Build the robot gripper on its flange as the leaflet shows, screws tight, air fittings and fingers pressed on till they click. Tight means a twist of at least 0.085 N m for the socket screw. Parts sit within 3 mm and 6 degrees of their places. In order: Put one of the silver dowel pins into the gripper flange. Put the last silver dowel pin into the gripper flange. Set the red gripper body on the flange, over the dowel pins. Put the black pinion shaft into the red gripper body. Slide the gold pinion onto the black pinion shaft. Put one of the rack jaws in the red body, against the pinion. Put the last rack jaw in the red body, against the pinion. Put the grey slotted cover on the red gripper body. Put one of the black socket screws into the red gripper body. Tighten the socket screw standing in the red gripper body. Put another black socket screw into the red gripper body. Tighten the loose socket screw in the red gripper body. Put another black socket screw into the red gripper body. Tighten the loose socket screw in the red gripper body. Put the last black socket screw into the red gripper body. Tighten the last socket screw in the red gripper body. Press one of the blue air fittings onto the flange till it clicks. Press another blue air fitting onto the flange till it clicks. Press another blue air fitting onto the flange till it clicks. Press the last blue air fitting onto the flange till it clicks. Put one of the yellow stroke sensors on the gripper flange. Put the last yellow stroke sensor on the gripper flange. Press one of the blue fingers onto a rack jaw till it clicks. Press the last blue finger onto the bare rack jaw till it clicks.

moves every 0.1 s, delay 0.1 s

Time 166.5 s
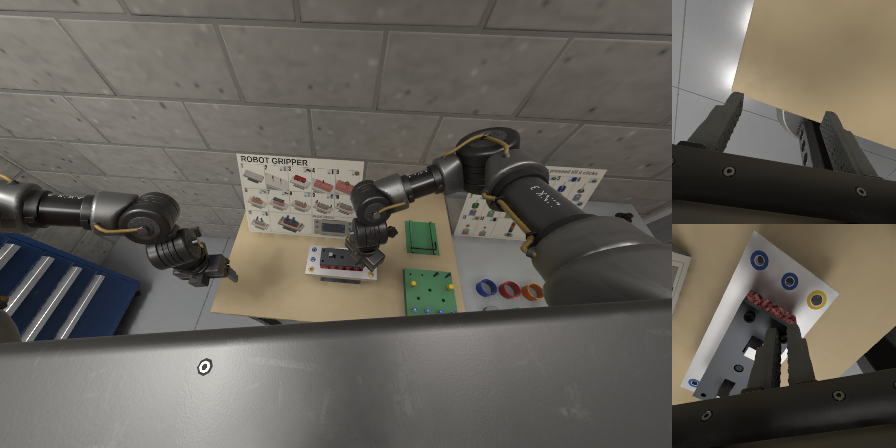C560 R520675316500600500550500413008e573581332 L417665300501600500600499507076e364564296

R500499499500560500500
R500499499500560500500e502501500
R500499499500560500500e500498501
R500499499500560501500
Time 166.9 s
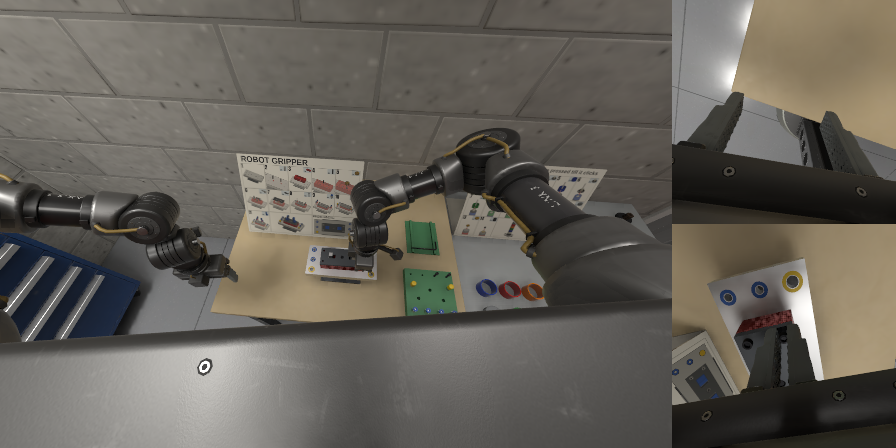C560 R520675315500600501471501404008e573581332 L417665300501600500600499507076e364564296

R500499499500560501500e503503499
R500499499500556501500
R500499499500538500500
hold
